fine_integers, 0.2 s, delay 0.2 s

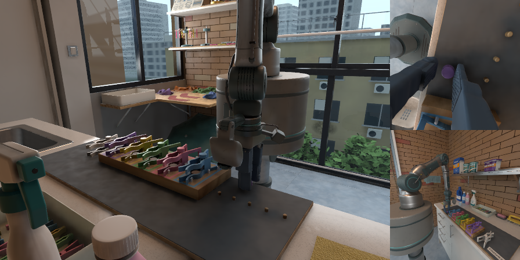R 425 152 28, 0 0 -100, 100 -2 0, 30. Base. Camera 967 414 347, -76 -58 -28, -60 80 -3
42463,15223,2799,-22418,-21949,-29,2957,0,0,0

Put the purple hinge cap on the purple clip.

42459,15223,2776,-22419,-21948,-38,0,2,-8,-1
